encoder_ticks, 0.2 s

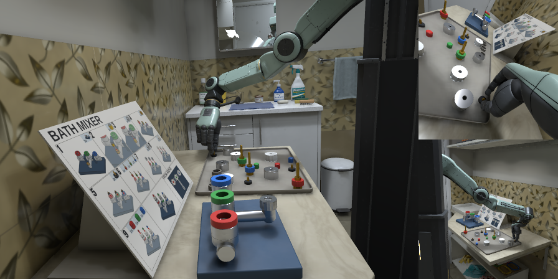R joints 85 42 33 36 -85 -108, 243 -563 36, 0 0 -100, 96 28 0, 7, tips 19 37 148, 21 75 150, 8 53 90, -14 48 79. Torso joints 753. Base. Camera 1104 140 337, -75 -62 -23, -63 78 -7
3018,2525,2423,2459,1083,818,7,19,37,148,21,75,150,8,53,90,-14,48,79,753,0,0,2048

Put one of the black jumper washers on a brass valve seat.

3018,2527,2410,2460,1093,811,8,19,37,149,21,75,150,8,53,90,-14,48,79,753,0,0,2048
